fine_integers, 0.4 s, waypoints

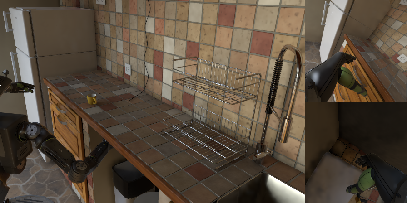R 384 -696 724, 59 -55 -59, 36 -48 80, 82, tips 15 -2 125, 21 96 126, 4 96 125, -12 96 122, -27 93 108. L 433 35 980, 44 -81 -39, -87 -49 4, 96, tips 15 12 123, 21 -106 124, 4 -106 125, -13 -107 122, -28 -104 102. Camera -1077 -994 1578, 92 13 -38, 15 -99 2
38415,-69559,72423,21101,7927,5040,8237,1473,-181,12461,2134,9562,12567,404,9551,12507,-1236,9618,12206,-2662,9286,10774,43267,3465,97995,19341,-11034,12451,9600,1500,1195,12309,2111,-10563,12425,399,-10616,12531,-1257,-10692,12153,-2816,-10435,10223

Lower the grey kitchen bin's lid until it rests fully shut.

39115,-70196,72908,20913,8230,4707,9160,1479,-637,12452,2128,10069,12555,408,10057,12491,-1233,10068,12191,-2756,10019,10437,43211,3497,98014,19336,-11023,12448,9600,1500,1195,12309,2112,-10563,12425,399,-10616,12531,-1257,-10692,12153,-2816,-10435,10223
